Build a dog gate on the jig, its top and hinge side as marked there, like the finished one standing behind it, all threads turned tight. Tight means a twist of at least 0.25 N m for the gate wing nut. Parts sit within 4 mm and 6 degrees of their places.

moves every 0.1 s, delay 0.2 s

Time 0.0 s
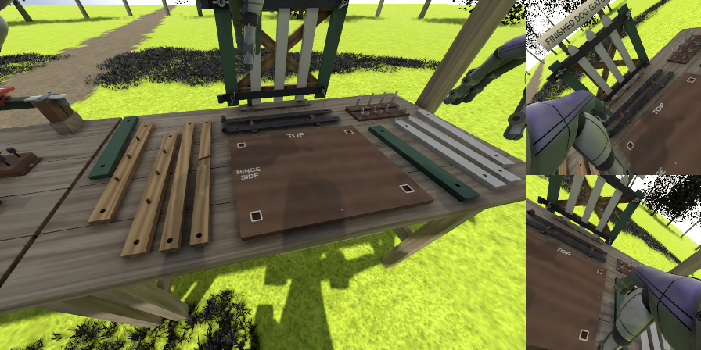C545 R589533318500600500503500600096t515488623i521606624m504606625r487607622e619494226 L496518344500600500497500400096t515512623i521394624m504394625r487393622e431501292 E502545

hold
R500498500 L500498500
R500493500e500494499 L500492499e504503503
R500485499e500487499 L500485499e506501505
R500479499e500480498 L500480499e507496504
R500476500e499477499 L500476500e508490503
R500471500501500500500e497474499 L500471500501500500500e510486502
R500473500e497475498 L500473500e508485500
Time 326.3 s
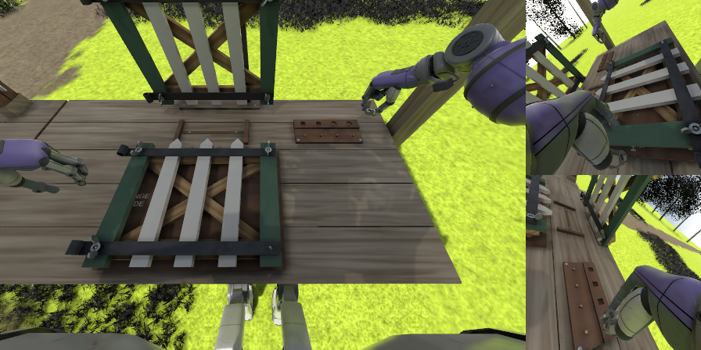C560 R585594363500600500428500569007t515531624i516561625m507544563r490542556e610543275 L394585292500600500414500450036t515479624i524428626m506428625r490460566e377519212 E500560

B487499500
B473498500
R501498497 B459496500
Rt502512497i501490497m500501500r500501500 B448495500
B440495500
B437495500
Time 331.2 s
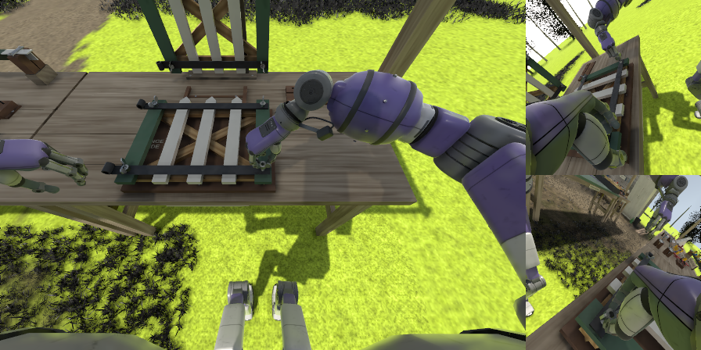C560 R501603317497600500404497472007t515531624i516562626m507545563r490543556e588555290 L394585292500600500414500450036t515479624i524428626m506428625r490460566e377519212 E500560

R500505500500503501500
R500504500500519500500
R500502500500537499500
R500501499500546500500
R500501498500548501500
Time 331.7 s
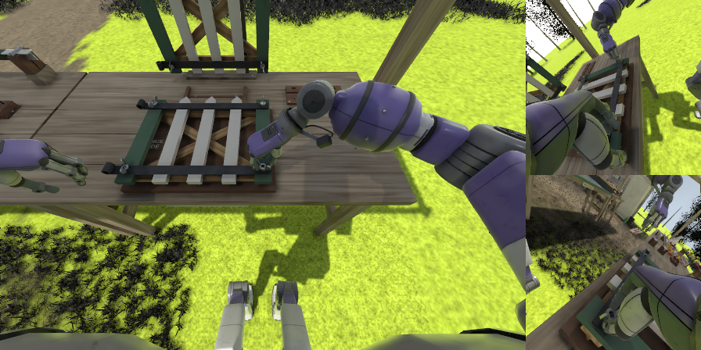C560 R501605317496600502401496490007t515531624i516562626m507545563r490543556e593557286 L394585292500600500414500450036t515479624i524428626m506428625r490460566e377519212 E500560

R500501499500548501500
R500501499500549500500
R499501499500549500500t505510497
R499501500500549500500
R499501500500550500500
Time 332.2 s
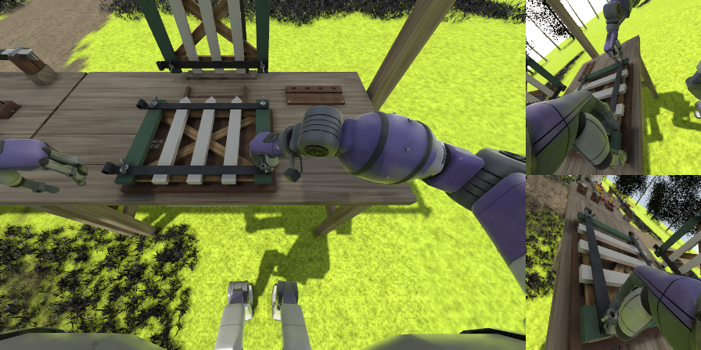C560 R501605317498600504427496568007t514532624i516562626m507545563r490543556e592567280 L394585292500600500414500450036t515479624i524428626m506428625r490460566e377519212 E500560

R499501499500547499500e455525505
R499500499500543499500
R499501499500538499500e458514506
R499501499499531499500e470494517
R500500499499518499500e485486518
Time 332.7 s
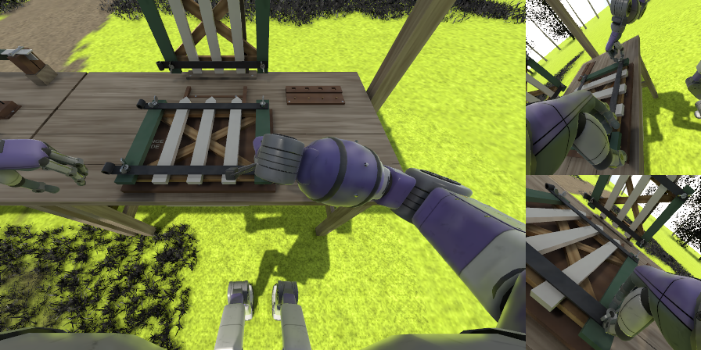C560 R501605317501600504502496600007t515532623i516562626m507545563r490543556e571579282 L394585292500600500414500450036t515479624i524428626m506428625r490460566e377519212 E500560

R500500499500507499500
hold
hold
R499497500497499501500t502506499i500492498
R499493500496499502500t500501500i500498500
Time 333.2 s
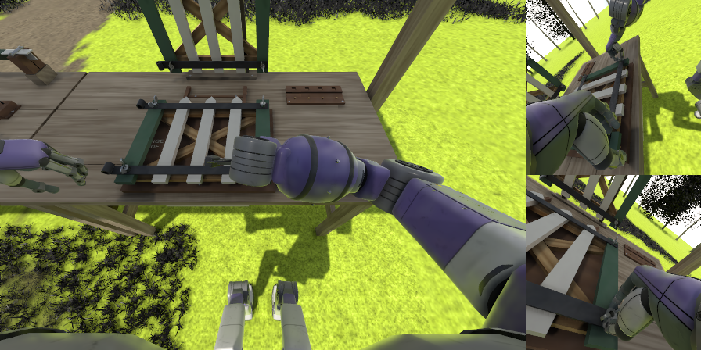C560 R501605317502600504525496597007t515532623i516562626m507545563r490543556e567576286 L394585292500600500414500450036t515479624i524428626m506428625r490460566e377519212 E500560

R499492500497500502500t500499500i500501500e501495504
R501493499499499501500t500498500e504493505
R509497495500493500500t500497500i500502500e517493500
R516499490500486500500t500495500i500506500m500500502r500499502
R517500484500483500500t500489500i500512499m500498506r500498506
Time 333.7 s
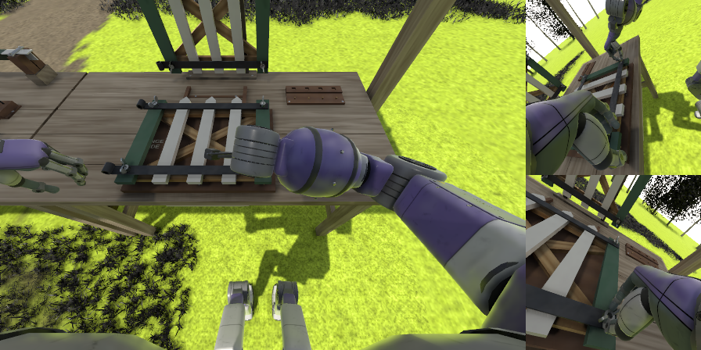C560 R501602317500600500522500597009t515530624i516563626m507545563r490543556e570573287 L394585292500600500414500450036t515479624i524428626m506428625r490460566e377519212 E500560

R514501477499482500500t500487500i499513498m499498507r500497507
R505501475499482500500t500491500i499510498m499499507r500498506
R497500477500482500500t500496501m500500505r500499504
R489500483500483500500i500498500
R484500490500482500500i501494500m500500502
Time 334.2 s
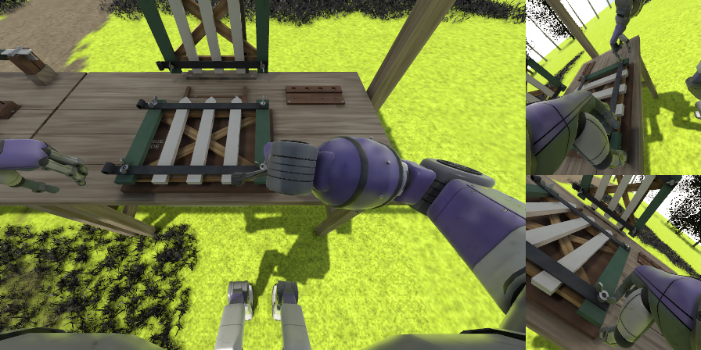C560 R507603307500600500491500600032t515517624i514585624m506543571r490540564e583571283 L394585292500600500414500450036t515479624i524428626m506428625r490460566e377519212 E500560

R481500500500482500500i501492501e499492507
R482500509500482500500i502492501e501488509
R488501518499482500500i502496501
R495501524499482500500
R505500525500483501500
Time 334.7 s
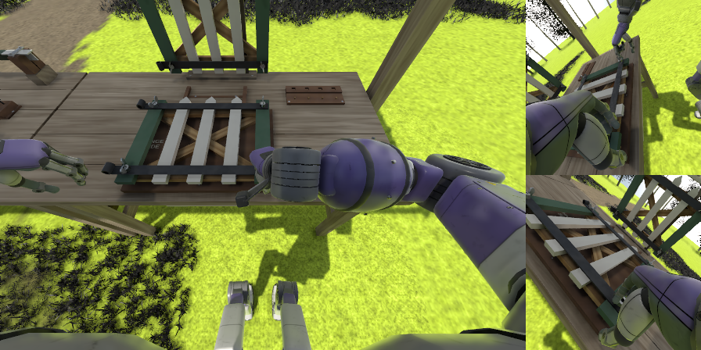C560 R499603306500600500460500592028t515516625i515575625m506543574r490540565e584567286 L394585292500600500414500450036t515479624i524428626m506428625r490460566e377519212 E500560

R513500525500482501500i500503500
R521500521500482500500i499504500
R525500514500483500500i499505500
R527500506501483501500
R526500498500483501500i499502500
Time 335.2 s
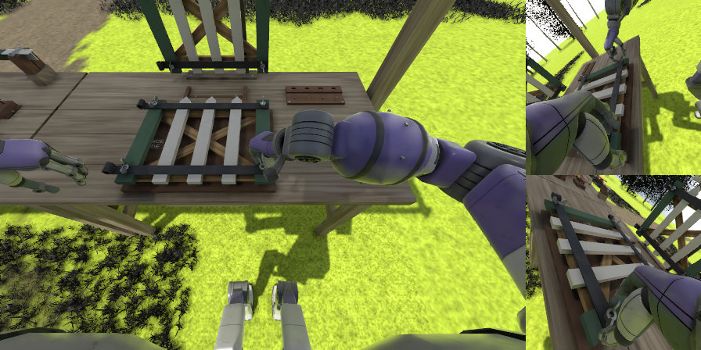C560 R504603317501600499432501574028t515517625i516576625m506543574r490540565e596558283 L394585292500600500414500450036t515479624i524428626m506428625r490460566e377519212 E500560

R522500491500483500500
R515500486500483500500i499497500
R506501482500483500500i499494500e510489494
R497501482500482500500i500493500
R488501486500482499500i501492500
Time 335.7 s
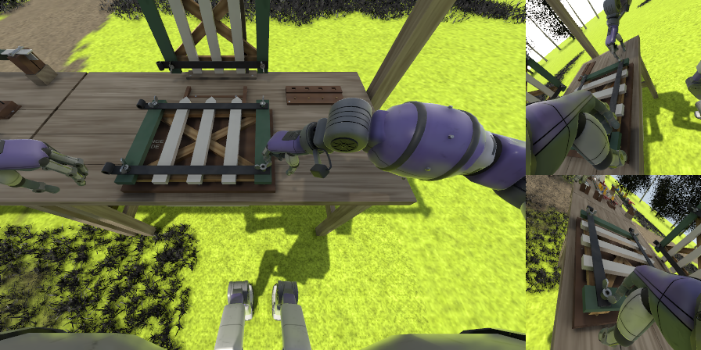C560 R514603314499600500413499549032t515516625i514583625m506543574r490540565e606552277 L394585292500600500414500450036t515479624i524428626m506428625r490460566e377519212 E500560

R482501491499482499500i502494500
R479501501499482500500i502497500
R480501510499482500500i501500500
R483501519500482500500i500503500
R489500524500484500500i500504500
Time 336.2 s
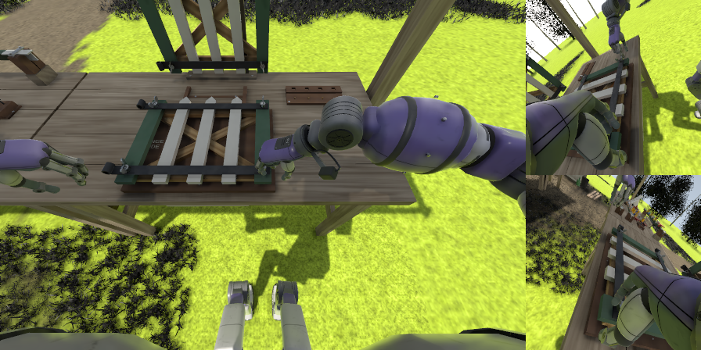C560 R506603310500600500402500519026t515516625i515572625m506543574r490540565e599551284 L394585292500600500414500450036t515479624i524428626m506428625r490460566e377519213 E500560

R497500525500490500500i500505500
R505500523i499505500
R513500518i499505500
R519500512
R523501504i499500500
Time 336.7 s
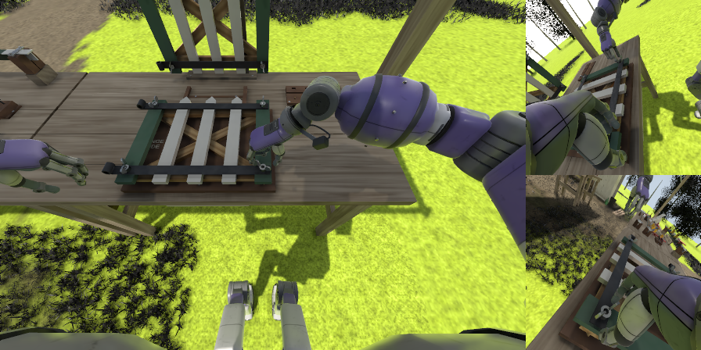C560 R504603321500600499400500500029t515517625i516578625m506543574r490540565e593551289 L394585292500600500414500450036t515479624i524428626m506428625r490460566e377519212 E500560

R523501496
R519501488i499496501e518495487
R513500482i500495501e516495488
R505500478i501493500e512497491
R497501476i501492500
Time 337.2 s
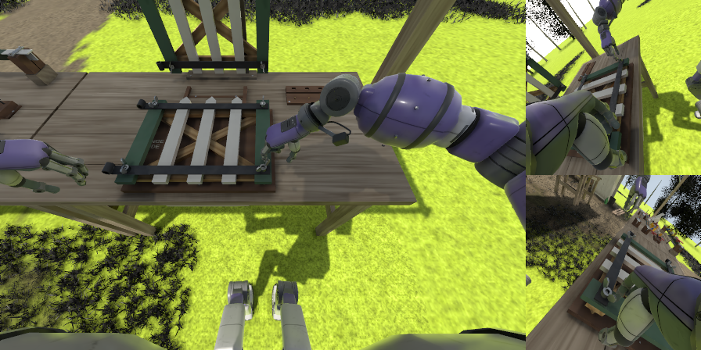C560 R514603320500600500400500500032t515516625i514583626m506543574r490540565e601549283 L394585292500600500414500450036t515479624i524428626m506428625r490460566e377519212 E500560

R488501480
R481501485500499500500i501497500
R477500494
R476500502i501502500
R480500511i501504500
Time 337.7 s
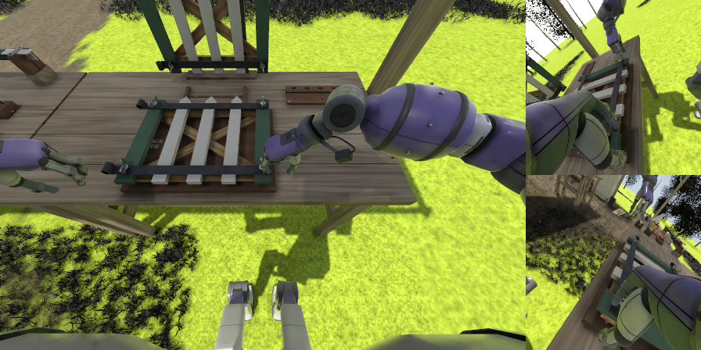C560 R508603311500600500400500500026t515516625i515572625m506543574r490540565e600550284 L394585292500600500414500450036t515479624i524428626m506428625r490460566e377519212 E500560

R486500517i500506500
R494500522i500506500
R502500523i499506500
R511500520
R517501515
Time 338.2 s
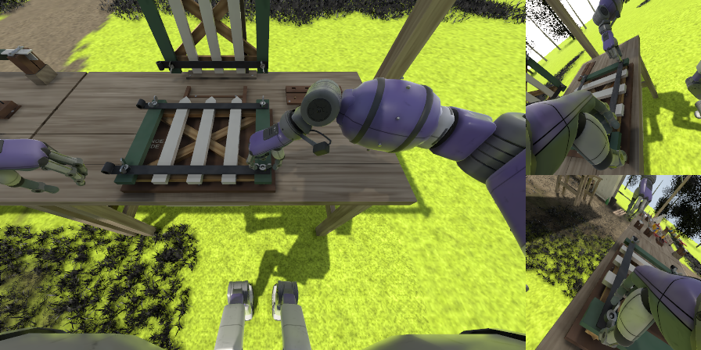C560 R502603318500600499400500500028t515517625i516576625m506543574r490540565e593551289 L394585292500600500414500450036t515479624i524428626m506428625r490460566e377519212 E500560

R522501507i499500500
R523501499i499498500e516494489
R520501490
R516500484i499495500
R508501479i500494499
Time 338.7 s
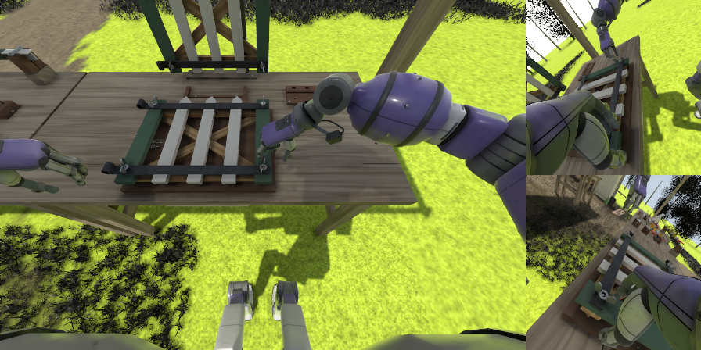C560 R512604322500600500400500500031t515516625i515582625m506543574r490540565e599549285 L394585292500600500414500450036t515479624i524428626m506428625r490460566e377519212 E500560

R500500477i501493499
R491500478i502494500
R484500482i502496500
R478501490
R476501499i501501501
